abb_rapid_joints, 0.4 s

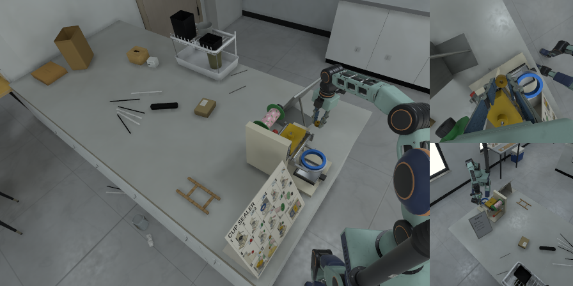R joints -8 44 24 67 -17 73 -101, 601 215 265, 1 0 -100, -75 -66 -1, 28. Torso joints 372. Base. Camera -302 489 1243, 60 17 -78, 13 -98 -11
MoveAbsJ [-7.5,43.6,23.8,66.6,-17.0,72.6,-100.7], vmax, fine, tool0;
g_MoveTo 28.3;
Set_torso [371.7];
Set_base [0.0,0.0,0.0];

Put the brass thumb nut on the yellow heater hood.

MoveAbsJ [-8.6,42.1,28.1,66.1,-19.0,75.6,-113.6], vmax, fine, tool0;
g_MoveTo 13.9;
Set_base [-0.1,0.0,0.0];
